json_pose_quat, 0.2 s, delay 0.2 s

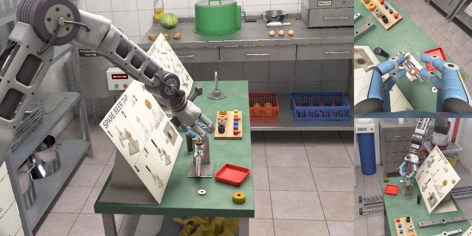R 790 -471 147, 43 -37 -82, -66 -75 -1, 32, tips 18 -24 146, 18 24 146, -18 23 145, -18 -24 146. Camera -429 -574 754, 90 13 -41, 11 -99 -7
{"arm": {"position": [0.790, -0.471, 0.147], "rotation": [0.103, 0.892, -0.340, 0.279], "gripper": 0.032, "thumb": [0.018, -0.024, 0.146], "index": [0.018, 0.024, 0.146], "middle": [-0.018, 0.023, 0.145], "ring": [-0.018, -0.024, 0.146]}}

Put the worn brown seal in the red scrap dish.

{"arm": {"position": [0.790, -0.471, 0.131], "rotation": [0.102, 0.893, -0.340, 0.277], "gripper": 0.035, "thumb": [0.018, -0.025, 0.147], "index": [0.018, 0.025, 0.147], "middle": [-0.018, 0.025, 0.147], "ring": [-0.018, -0.025, 0.147]}}
